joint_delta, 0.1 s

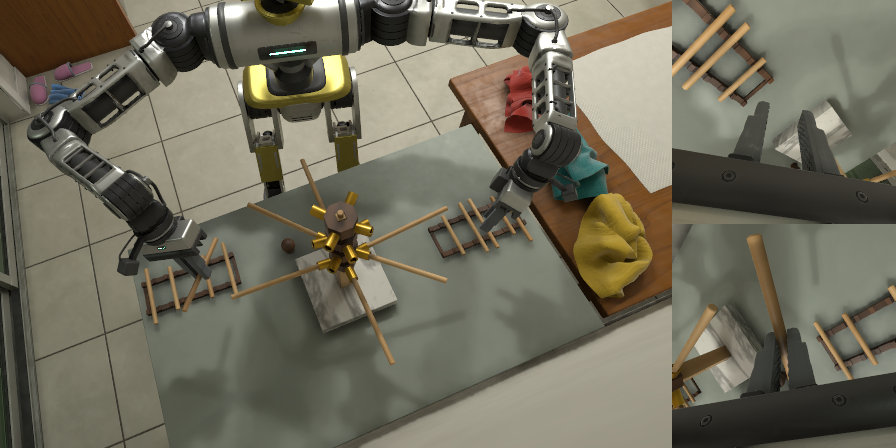R joints 78 57 -65 104 -96 79 58, 508 -217 206, 36 28 -89, -15 -92 -35, 9. L joints 90 75 -86 94 106 -77 -110, 464 363 173, 20 -35 -92, 77 -53 36, 30. Torso joints 338. Base. Camera 810 37 1005, -42 2 -91, 12 99 -4

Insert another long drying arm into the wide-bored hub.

R543413513438487516569491 L500500500500500500499500
